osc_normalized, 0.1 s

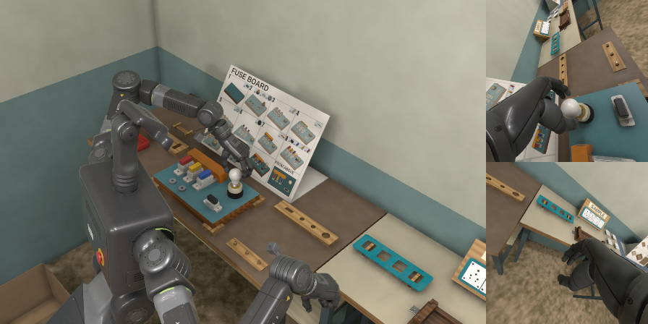R 360 -416 172, 0 0 -100, 100 0 0, 28, tips 15 25 125, 24 68 125, 7 68 125, -10 41 66, -21 39 59. L 444 180 139, 0 0 -100, -53 85 0, 53, tips 15 -13 124, 24 -80 125, 6 -81 126, -10 -40 65, -21 -39 57. Base. Camera -204 -1044 1272, 38 69 -62, 88 -48 1

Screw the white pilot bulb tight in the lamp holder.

[0.000, 0.000, 0.000, 0.000, 0.000, 0.000, 0.41, 0.000, 0.000, 0.000, 0.000, 0.000, 0.000, 0.000, 0.000, 0.000, 0.000, 0.000, 0.000, 0.000, 0.000, 0.000, 0.001, 0.001, -0.003, 0.003, -0.001, 0.221, -0.11, 0.000, 0.000, 0.000, 0.000, 0.000, 0.000, 0.000, 0.000, 0.000, 0.000, 0.000, 0.000, -0.003, 0.000, 0.009, 0.000, 0.000, 0.000]
